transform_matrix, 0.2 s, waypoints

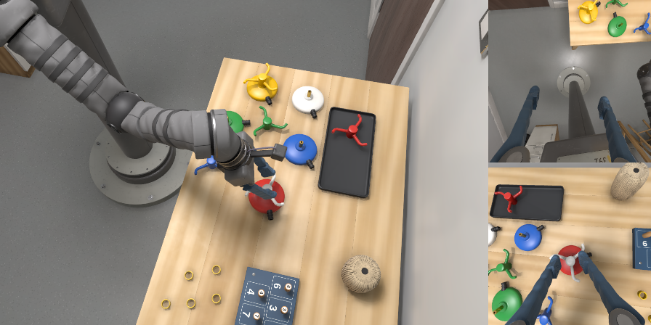R 626 -483 92, 42 4 -91, 9 -100 0, 38. L 340 -4 327, 0 0 -100, -37 -93 0, 124. Camera 619 -812 874, -6 43 -90, 100 7 -3
right matrix: 0.903 0.088 0.421 0.626 0.079 -0.996 0.038 -0.483 0.423 -0.001 -0.906 0.092; gripper: 0.038
left matrix: 0.929 -0.369 -0.001 0.340 -0.369 -0.929 -0.001 -0.004 0.000 0.001 -1.000 0.327; gripper: 0.124

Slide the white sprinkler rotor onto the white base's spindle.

right matrix: 0.903 0.087 0.420 0.625 0.078 -0.996 0.039 -0.482 0.422 -0.002 -0.906 0.065
